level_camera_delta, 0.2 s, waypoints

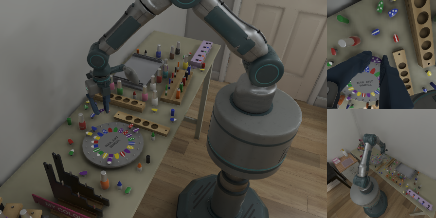R -200 789 922, 0 100 1, 86 -1 51, 25. Base. Camera 1672, 3 64 76, 100 -5 0

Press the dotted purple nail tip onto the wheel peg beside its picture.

R550506487500453499475
